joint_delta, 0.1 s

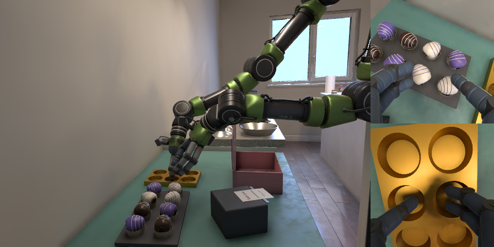R joints -12 37 33 43 -55 86, 673 -37 22, 14 -2 -99, -14 -99 0, 37, tips 0 -28 145, 12 26 147, -12 26 146. L joints -3 3 93 35 -52 82, 639 166 127, 62 16 -77, 26 -97 0, 51, tips 0 35 145, 12 -34 146, -12 -34 146. Torso joints 786. Base. Camera 567 939 394, 6 -98 -18, -100 -5 -4

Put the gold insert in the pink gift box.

R501501492505504493501t500500500i500500500m500501501 L500501499500500500501t500500499i500500500m500500500
